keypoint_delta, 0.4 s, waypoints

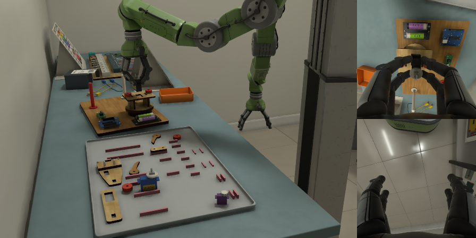R 362 713 1721, 0 100 0, -100 0 -6, 126, tips 18 -74 147, 18 74 147, -18 74 147, -18 -74 147. L -164 345 1303, 0 100 1, -92 1 -40, 15, tips 18 15 146, 18 -16 146, -18 -16 146, -18 15 147. Base. Camera 1314, -1 36 93, 100 3 0

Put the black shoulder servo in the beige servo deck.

R500500500500500501500500500t500500500i500500500m500500500r500500500 L504520510513500508487500496t500491496i500515494m500518493r500482492 B500500500
